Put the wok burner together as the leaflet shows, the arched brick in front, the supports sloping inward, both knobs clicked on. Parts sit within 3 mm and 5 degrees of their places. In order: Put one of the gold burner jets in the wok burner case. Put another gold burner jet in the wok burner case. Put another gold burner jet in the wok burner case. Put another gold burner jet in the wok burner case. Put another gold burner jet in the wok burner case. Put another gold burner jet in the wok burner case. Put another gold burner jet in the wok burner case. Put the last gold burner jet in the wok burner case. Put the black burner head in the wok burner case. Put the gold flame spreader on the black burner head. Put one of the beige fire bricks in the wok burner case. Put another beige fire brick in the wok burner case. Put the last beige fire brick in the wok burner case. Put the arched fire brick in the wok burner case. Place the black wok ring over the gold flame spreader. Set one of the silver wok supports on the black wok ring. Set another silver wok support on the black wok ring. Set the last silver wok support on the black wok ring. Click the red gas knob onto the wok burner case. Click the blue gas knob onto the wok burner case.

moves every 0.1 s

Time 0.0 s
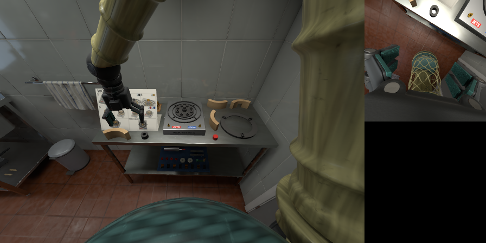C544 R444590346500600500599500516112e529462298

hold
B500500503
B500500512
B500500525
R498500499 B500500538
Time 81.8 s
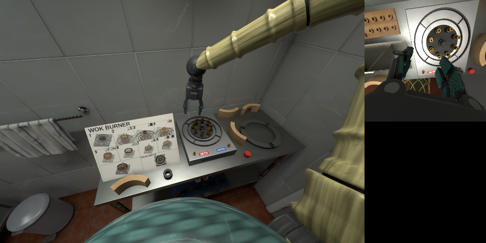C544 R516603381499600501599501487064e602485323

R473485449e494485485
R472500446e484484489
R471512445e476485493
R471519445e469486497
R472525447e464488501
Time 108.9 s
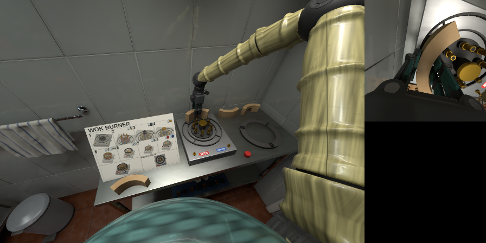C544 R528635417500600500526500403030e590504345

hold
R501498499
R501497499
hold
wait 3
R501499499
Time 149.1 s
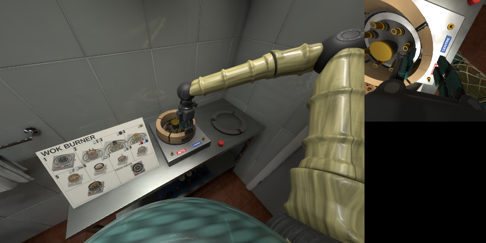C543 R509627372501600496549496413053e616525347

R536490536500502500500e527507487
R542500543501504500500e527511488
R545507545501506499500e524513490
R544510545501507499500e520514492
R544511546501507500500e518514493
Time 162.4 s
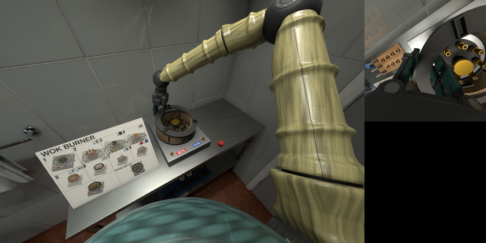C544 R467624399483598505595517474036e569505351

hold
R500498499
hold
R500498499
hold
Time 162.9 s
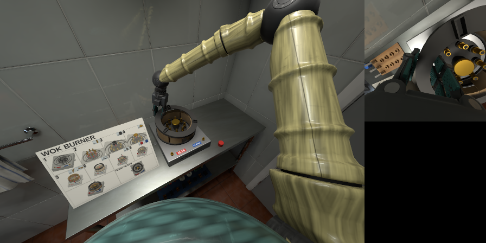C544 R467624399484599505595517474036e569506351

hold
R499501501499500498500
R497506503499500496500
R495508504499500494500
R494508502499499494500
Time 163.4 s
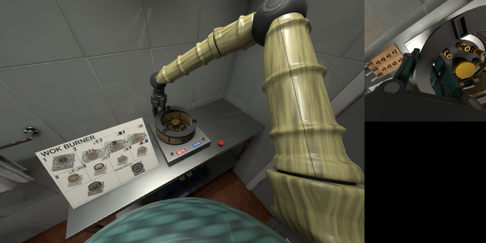C544 R465628401489599503596511473036e564507352

R495507501499499495500
R497507500499500495500e488506504
R498506500499500496500e491506503
R499504500499500497500e493502501
R502500499
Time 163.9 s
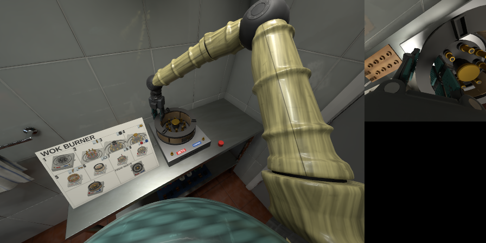C544 R464633401496600500596503473036e557510355

R504498498
R504499498
R502498499501500499500
R501499499
R500499499500500499500
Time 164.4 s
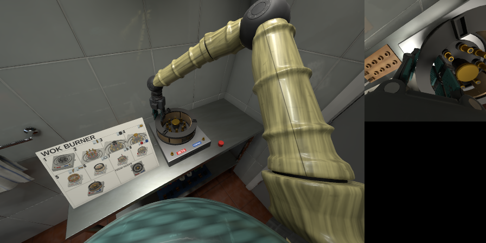C544 R466633401497600500596503473036e557510354

R499500499500500498500
R497499500
R496498500
R496497500
R498498500501500499500
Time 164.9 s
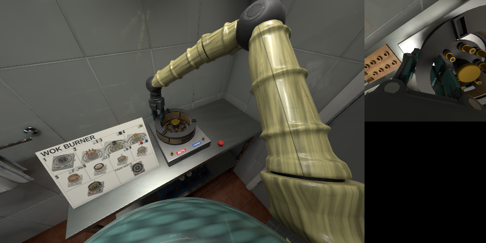C544 R464634401498600500596501473036e555511355

R498499500
hold
hold
hold
R499499500501500500514
hold
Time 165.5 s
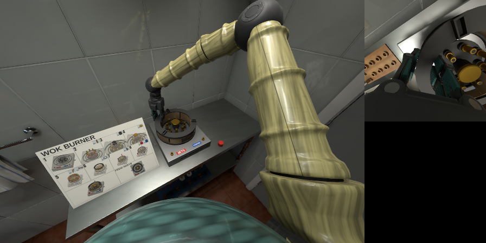C544 R464635401499600499596500474041e554511355

hold
R500500500
R500497500
R500490500
R500483499
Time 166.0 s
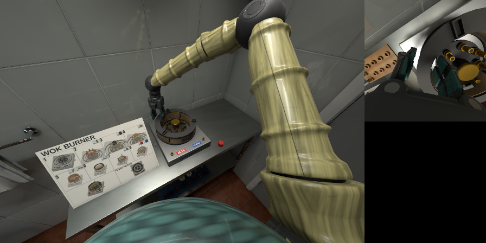C544 R464632401499600500596501473050e554509354

R500480499e507493496
R500481500
R500486501
R500491500
R499494499
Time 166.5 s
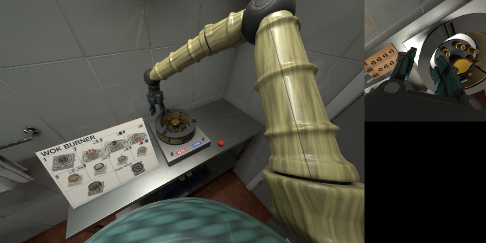C544 R464624401499600500596501473050e556506352

R500496500
hold
R500500500
hold
hold
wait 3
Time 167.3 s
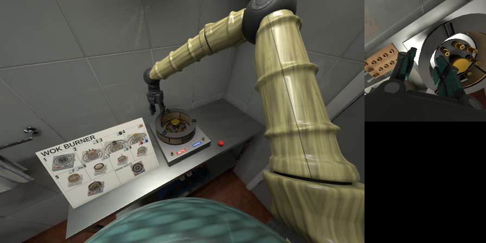C544 R464624401499600500596501473050e556506352

hold
R500500500
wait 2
R500499500500487500474
R500498499500474500500e512511507
R500498500500469500500
R501498501500468500500
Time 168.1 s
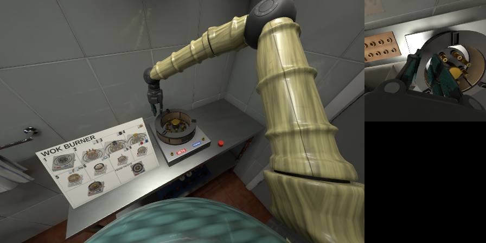C544 R464623401499600500599501510024e560509354

R500499500501468500500e512514507
R499498499501467500500
R500499500500467500500
R500498500500468500500e510513506
R500499499500468500500
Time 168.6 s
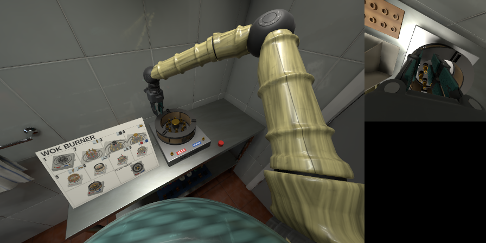C544 R464622401499600500575500566024e566516358

R500499500500468500500
R500498500500468500500e507511505
R500498500500468500500
R500499499500468500500e507512505
R500499500501468500500
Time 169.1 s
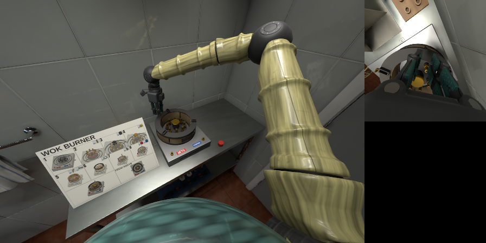C544 R464621401499600500529501596024e570522360

R500498500501468500500e506511504
R500498500500468499500
R499498500500471500500
R499499500500476500500e504508503
R500499499500487500500
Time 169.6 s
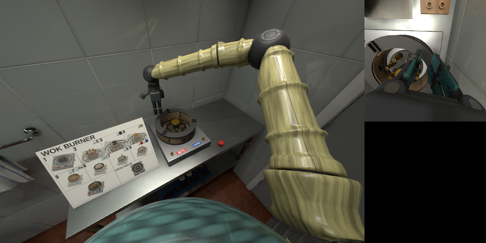C544 R464621401500600500475500597024e572527362

R500500500500495500500
hold
hold
R500499499 B500500501
B500500511
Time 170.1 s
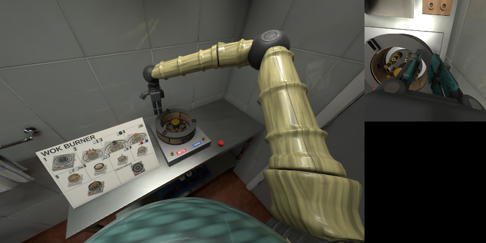C544 R464620401500600500471500596024e573527362

B500500528
R497501500 B500500544
R496501500 B500500555
B500500558
R500499499 B500500554
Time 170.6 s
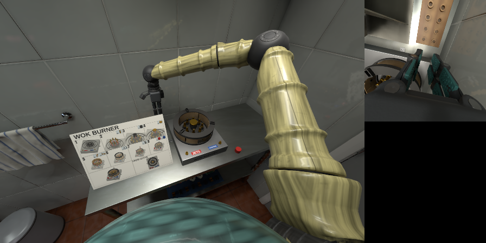C544 R464621401500600500471500596024e575527361

B500500540
B500500523
R502499500
R503499500
hold
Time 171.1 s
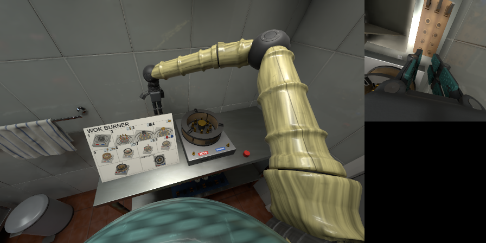C544 R464620401500600500471500596024e572527362

hold
hold
hold
R499500499
R493504498
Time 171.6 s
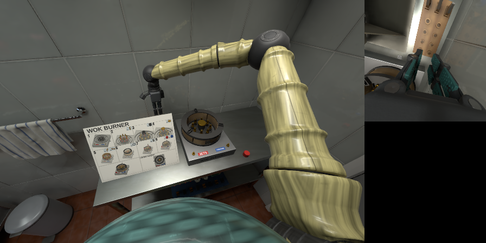C544 R463621401500600500471500596024e572527362

R485509496
R474516493
R464521491e467512507
R457526489e460517508
R453529487e455517506
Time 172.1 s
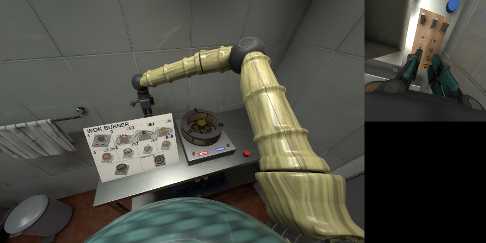C544 R449630397500600500471501596024e558532365

R454528487e455516504
R458525488e459517503
R467522491e468516502
R476519494e476513501
R485515496e485511501
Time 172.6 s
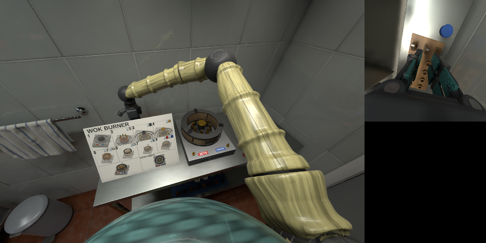C544 R428644392500600500471500596024e538541366

R492512497
R497508499
R500505500
R500503500
R501501500500501500500
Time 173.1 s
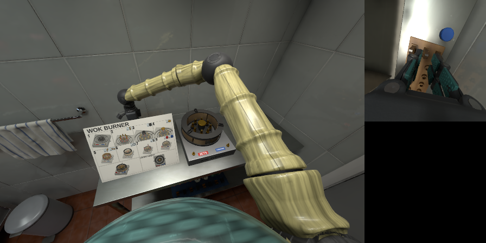C544 R427648391500600500471500596024e535543367

hold
hold
hold
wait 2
R498506499
R497512499
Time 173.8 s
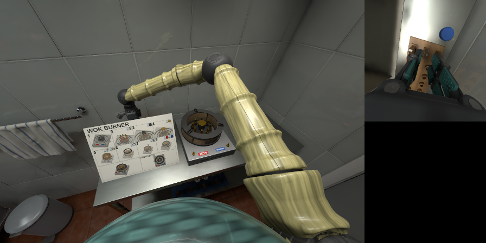C544 R427648391500600500471500596024e535544367

R498518499
R499519500
R500519500e498512502
R500517500e499511502
R500513499e499509502
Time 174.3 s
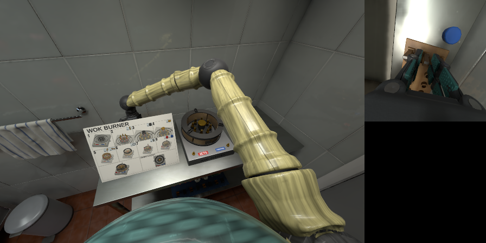C544 R426658391500600500471500596024e533549368

R500508499
hold
hold
R499500500
hold
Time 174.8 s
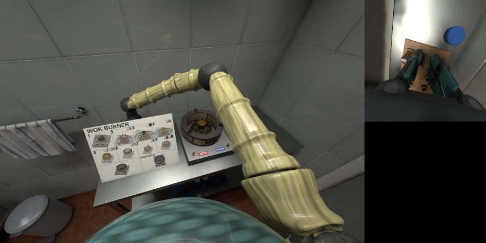C544 R426661391500600500471500596024e532551368

hold
hold
R500499500500500500476
hold
hold
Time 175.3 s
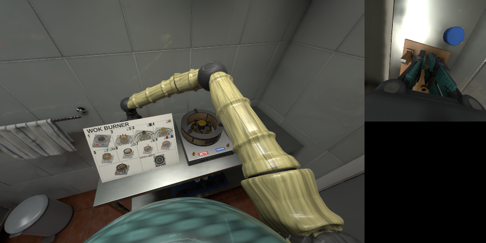C544 R426660391500600500471500596009e532551368

hold
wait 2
R500496499
R500489499
R507482502
R518477505
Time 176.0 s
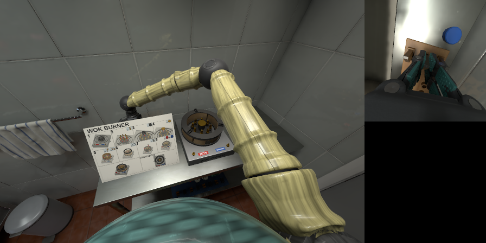C544 R427656391500600500471500596009e534548368

R533476509500500500500e534484501
R547477513e547484501
R555479515e553484499
R558479516e554485497
R558480516e553487495
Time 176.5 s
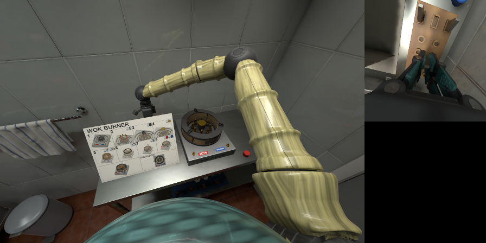C544 R452644398499600500471499596009e558539367

R559480517e553487492
R560479517e553489490
R560479516e552490488
R557480516e548492487
R552482514e543495487
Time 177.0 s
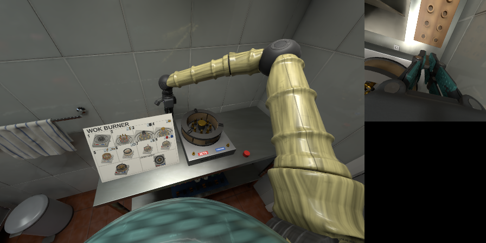C544 R484633407499600500471500596009e587533361

R544484513500503499500
R536488510501509499500
R527490507502518498500
R520492505502526497500e508489492
R517493505502531498500e505489493
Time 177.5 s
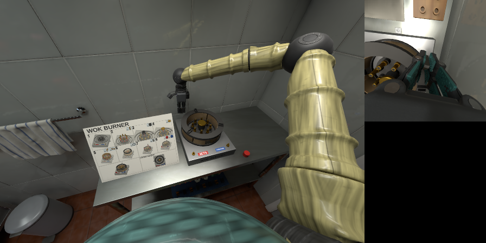C544 R502627412502600502496498600009e600528355

R518494505503533498500e505486492
R518493505504533499500e504485492
R518493504504533499500e503486492
R517493504504533499500e503486492
R517493504504532499500e502486492
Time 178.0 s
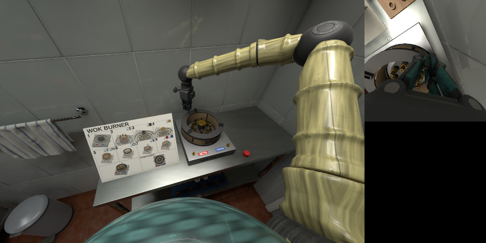C544 R512624414506600507555491583009e602520351

R517493505505532499500e501486492
R517494504505533500500e502486491
R518494504506532501500e503486491
R520495505506530500500e504488491
R518498505504523500500
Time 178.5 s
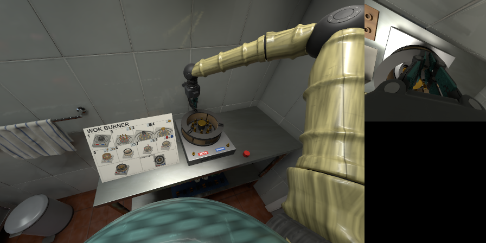C544 R522621417511599512592485536009e604513346

R513505503502512500500
R507507502
R503506501
R500503500
hold
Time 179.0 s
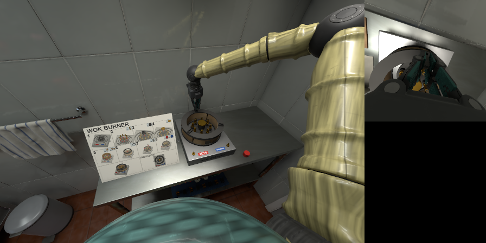C544 R526623418512599512595485526009e605513346

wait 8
R499499499
hold
hold
R499500500
hold
hold
R500500500
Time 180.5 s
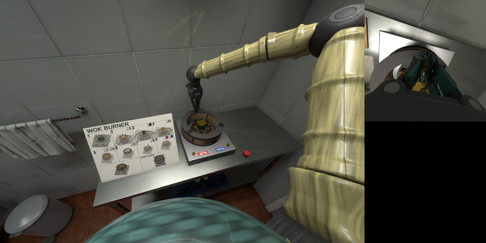C544 R526624418512599512595485526009e604513346

R501501501
R501503501
R500504500
R500503499
R499502499
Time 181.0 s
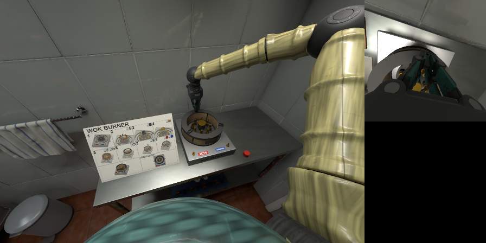C544 R526625418512599512595485526009e604514346

R499501498499500501500
R499502498498500502500
R500502499496500505500
R501502501494500507500
R502503502493500508500e516519503
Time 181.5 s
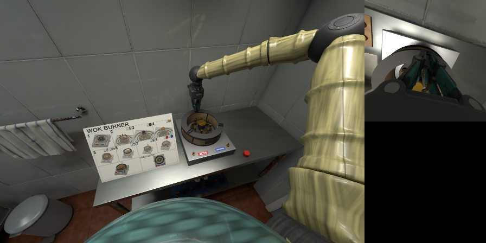C544 R526626418504600505596494527009e608517347

R502504503494500507500
R501504502496500504500
R501503501
hold
hold
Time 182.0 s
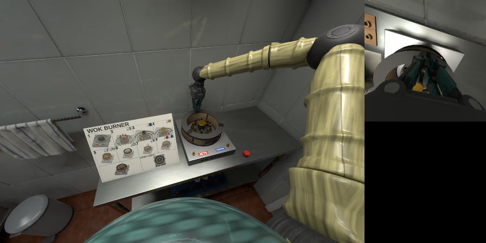C544 R527628419499600500596501527009e612523348

hold
R500501501500501500515
hold
hold
hold
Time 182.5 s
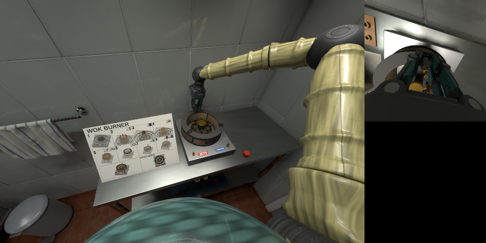C544 R527629419499600500597501526025e611523348

R499494499
R499486499
R499477499e503492494
R500469499e504490492
R497468500500501500500e500488493
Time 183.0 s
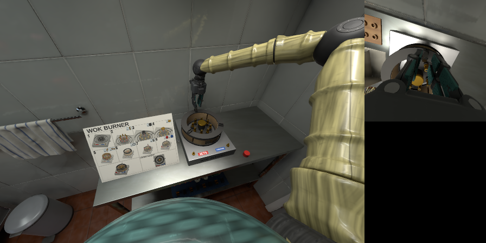C544 R527617419499600500597501526025e612519345

R492472500500504500500e495487496
R485481500500512499500e488487499
R479492500501524500500e480487502
R477500500501531500500e476488504
R477503500501533501500e475488504
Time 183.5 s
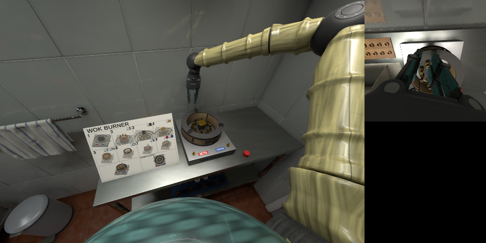C544 R518611419500600501599500488025e605512345

R477506500501534501500e474488504
R478507500501534501500e473489504
R477507500501534501500e473489504
R477507500501534502500
R477506500501533502500
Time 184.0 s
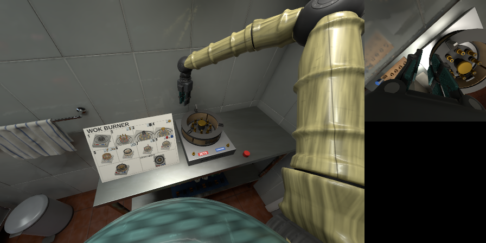C544 R507615419499600503576503436025e590506347

R478506499501534502500e471490501
R477507498501532502500e471491501
R475508498500530502500e468492501
R467510496500522501500e464496504
R456514492500510500500e461503507
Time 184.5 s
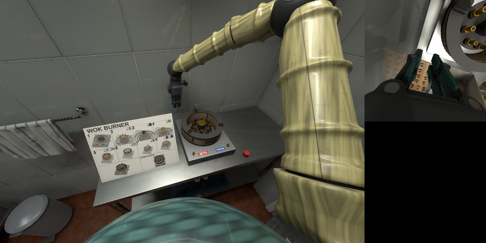C544 R490620418499600505529505405025e572501348

R446518489e456507509
R442519486e453508508
R440520483e452509507
R439520482e451512505
R439520483e451514504
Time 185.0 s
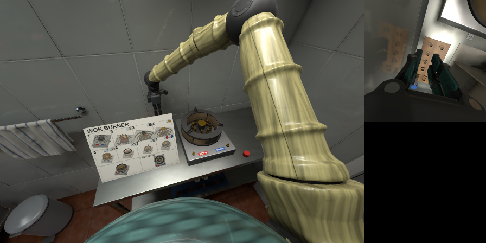C544 R459631410499600504529504404025e546507352

R440520483e451516502
R441519483e452517500
R443519484e454518499
R449518485e458518498
R458516488e466516497
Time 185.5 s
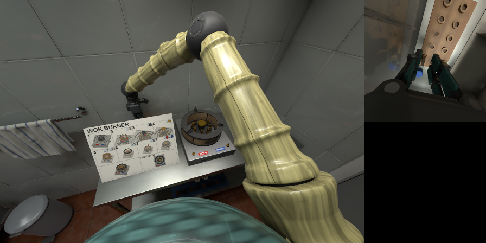C544 R431640402500600505529504404025e520517353

R471514492e477514499
R485513496
R496512498
R500509500
R500504500
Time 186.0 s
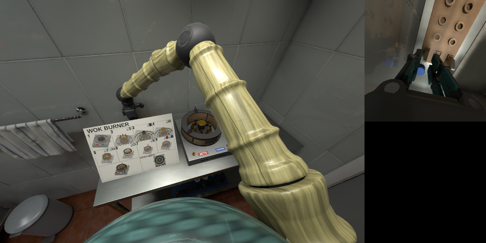C544 R423647400499600505529505404025e512522353

hold
R501500500
hold
hold
hold
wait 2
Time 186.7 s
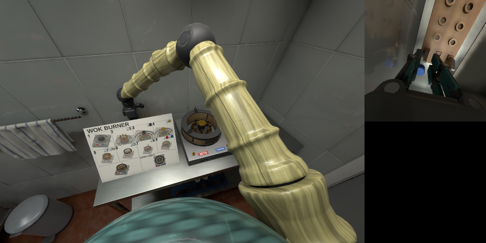C544 R423648400499600505529505404025e512522353

R501505501501500501500
R502512501
R502518500501500500500
R501520500
R499519500e496513504
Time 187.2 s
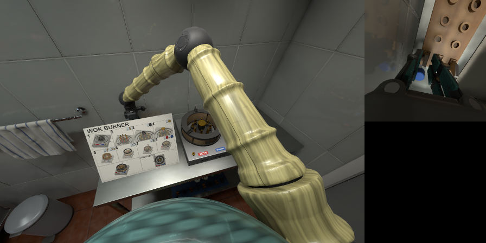C544 R424654401498600506529506405025e511525353

R500516500
R501512500
R500508500
hold
hold
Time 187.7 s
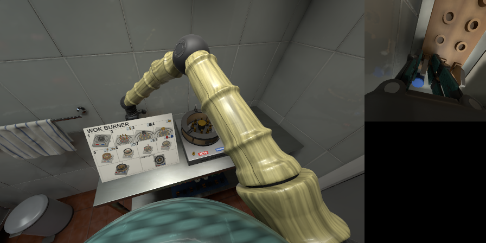C544 R423660401498600506529506405025e509529355

hold
hold
R500500500500500500476
hold
hold
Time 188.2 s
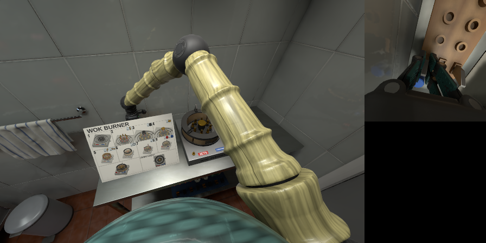C544 R424660401498600506529506405011e509529355

hold
hold
hold
R500495499
R500488499
R507481502
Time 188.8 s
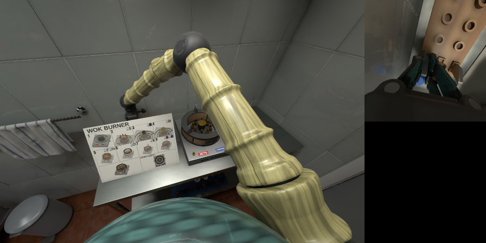C544 R424657401498600506529507405009e510527354

R519477505e520484501
R535476510e534480503
R550477514e544478504
R557478516e549478503
R559479516e550480501
